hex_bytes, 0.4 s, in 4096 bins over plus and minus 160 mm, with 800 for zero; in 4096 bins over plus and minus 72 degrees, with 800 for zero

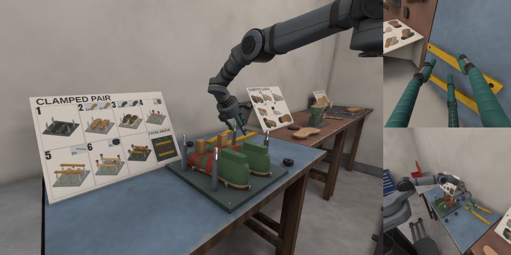R 256 246 898, 49 75 45, 31 33 -89, 62. Base. Camera 311, 0 26 97, 100 0 0

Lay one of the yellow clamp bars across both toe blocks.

7E77FB862800800800A2D800800800
